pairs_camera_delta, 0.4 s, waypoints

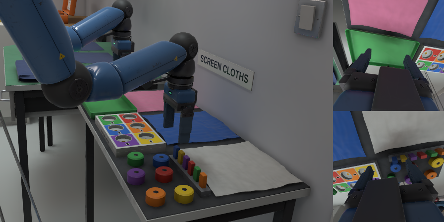R 25 52 993, -7 94 34, 38 34 -86, 94. L -170 -142 1365, -7 94 34, 38 34 -86, 94. Base. Camera 472, 7 -94 -34

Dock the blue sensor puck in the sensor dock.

R: position x=-33 y=+26 z=-25 rotation rx=+0.1 ry=-0.8 rz=-0.3 grip=-38 | L: position x=+0 y=+0 z=+0 | base forward=+0 left=+0 turn_left=+0.0
